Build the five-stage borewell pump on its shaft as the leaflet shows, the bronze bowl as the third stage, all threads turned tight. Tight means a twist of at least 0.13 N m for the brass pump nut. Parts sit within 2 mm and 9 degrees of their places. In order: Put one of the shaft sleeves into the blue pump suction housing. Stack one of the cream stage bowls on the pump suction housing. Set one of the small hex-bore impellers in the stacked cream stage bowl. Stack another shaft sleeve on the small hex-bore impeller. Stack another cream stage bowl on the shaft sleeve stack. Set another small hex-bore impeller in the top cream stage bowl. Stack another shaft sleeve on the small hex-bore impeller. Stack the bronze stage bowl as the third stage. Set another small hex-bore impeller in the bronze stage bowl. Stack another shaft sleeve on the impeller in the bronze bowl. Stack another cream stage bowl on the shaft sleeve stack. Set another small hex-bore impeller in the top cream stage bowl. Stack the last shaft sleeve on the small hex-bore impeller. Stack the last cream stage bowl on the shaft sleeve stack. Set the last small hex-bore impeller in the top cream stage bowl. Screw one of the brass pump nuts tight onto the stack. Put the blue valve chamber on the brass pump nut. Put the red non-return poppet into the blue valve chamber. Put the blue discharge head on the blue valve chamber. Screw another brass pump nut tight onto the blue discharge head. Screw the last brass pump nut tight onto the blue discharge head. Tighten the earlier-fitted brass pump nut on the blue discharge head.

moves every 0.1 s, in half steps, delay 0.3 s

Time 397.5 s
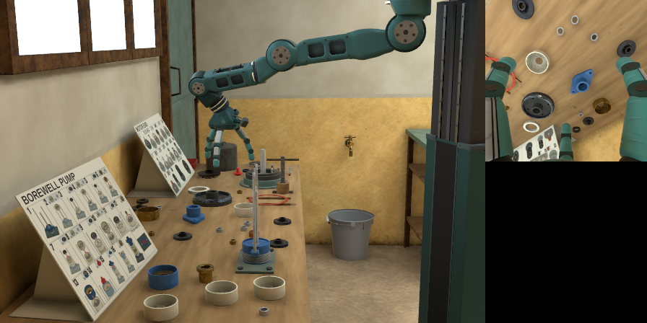C512 R486590703500600500403500477148t500416653i573542653m427542653e530512685

hold
R499500499500492500500t500506500i495497500m505497500
R496502499500482500500t500512500i490494500m510494500
R494504497500474500500i490494500m510494500
R493506499500468500500t500509500i491495500m509495500
R490504499500464500500t500506500i491495500m509495500
R490506499500464500500t500505500i491495500m509495500
R493504499501474499500t500505500i491495500m509495500
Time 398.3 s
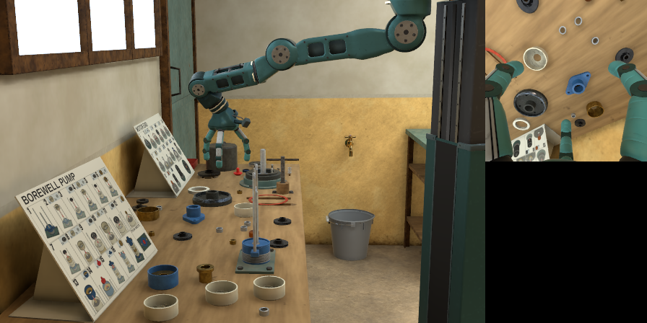C512 R485591702500600500407500462129t500427653i563536653m437536653e530511684

Rt500507500i491495500m509495500
Rt500508500i490495500m510495500
R499500501t500508500i490494500m510494500
Rt500508500i490494500m510494500
Rt500508500i490494500m510494500
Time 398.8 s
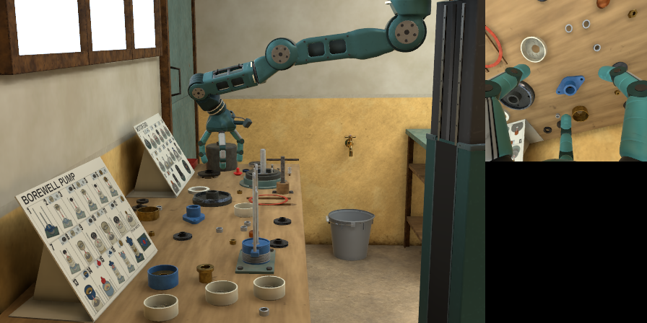C512 R483592702501600500418500443103t500437653i550529653m450529653e529511681

Rt500508500i490494500m510494500
Rt500508500i489494500m511494500
Rt500511500i489494500m511494500
Rt500512500i489494500m511494500
R499500499t500512500i495497500m505497500
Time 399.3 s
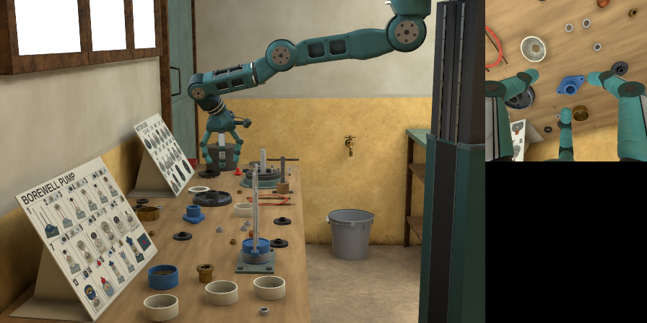C512 R483592702500600500418500443073t500449653i536521653m464521653e530511681

R497504497499496501500t500513500i495497500m505497500
R494512492496490501500t500513499i496498499m504498499
R489518486493486504500t500504499i493496498m507496498
R487526482492482506500t500512495i481489491m519489491
R483530477490474504500t500503500i499500500m501500500e513546490
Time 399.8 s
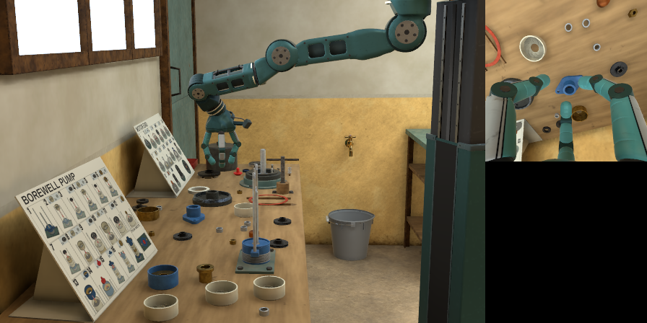C512 R483592702500600499419499441044t500467653i525514653m475514653e530512681

R484536473489468506500t500509498i493496497m507496497e513566487
R484540470487464507500t500496502i510505504m490505504e518564487
R486540466489460509500t500498502e521566484
R493544465490454507500t500497502i507504503m493504503
R498544465492450509500
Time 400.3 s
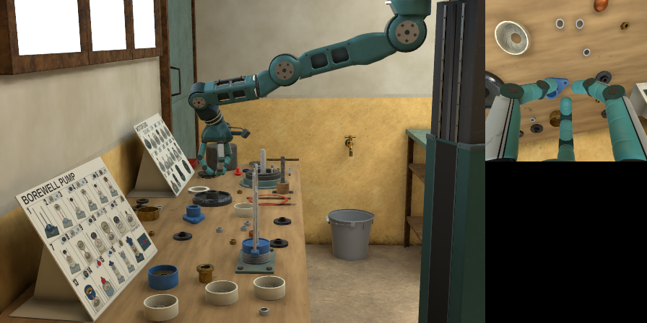C512 R479600695497599489435490425021t500478651i515509650m485509650e532522679

R505544466492448509500
R513540467494446509500
R518536470497444509500
R527532473501444507500
R532528476504444507500
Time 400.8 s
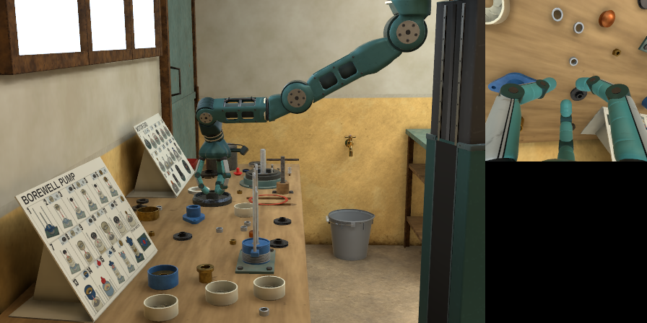C512 R478612686498598479477479405034t500475653i522512652m478512652e540541675

R537524480506446508500
R538518487507448507500
R538512490511452506500
R537508494511456506500
R537504497511460506500
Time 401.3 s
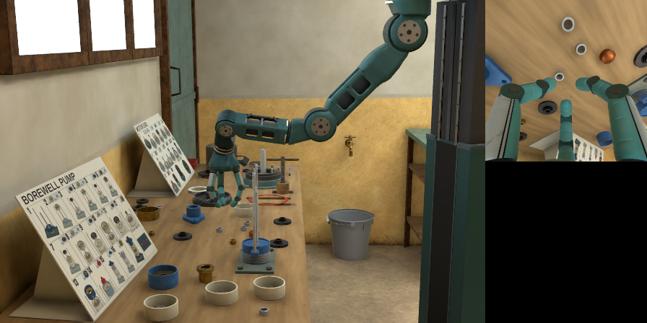C512 R487620679502598482529482406034t500475653i522512652m478512652e555560670

R533500498513466504500
R528498500513472504500
R524498501510476504500
R520498503507482501500
R513498501504488501500
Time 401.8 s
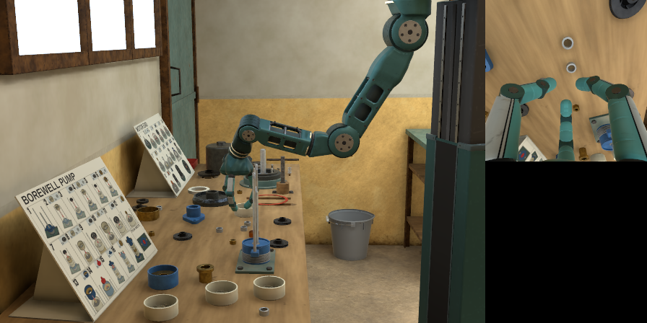C512 R496621678502600495563495423034t500475653i522512652m478512652e571572668

R506498500
hold
R500500500500500500500
hold
hold
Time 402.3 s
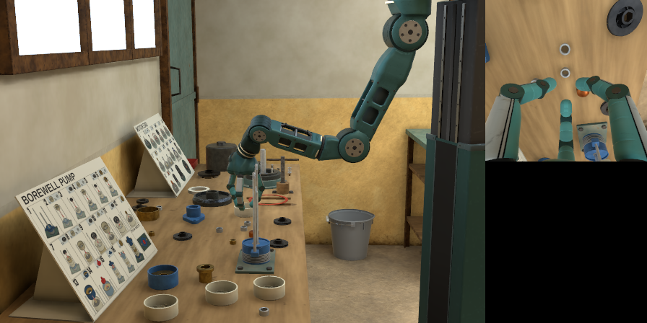C512 R500620679500600500572500431034t500475653i522512652m478512652e578575667

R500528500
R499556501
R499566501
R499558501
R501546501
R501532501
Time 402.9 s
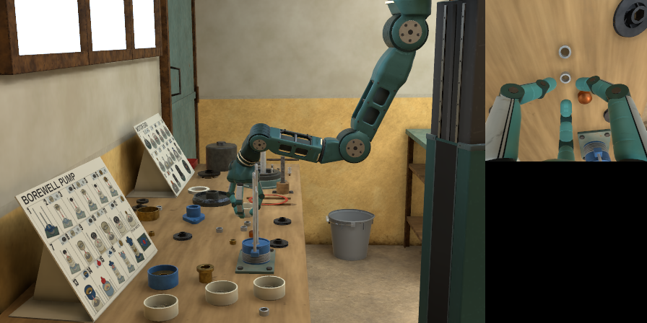C512 R500628679500600500572500431034t500475653i522512652m478512652e578576667

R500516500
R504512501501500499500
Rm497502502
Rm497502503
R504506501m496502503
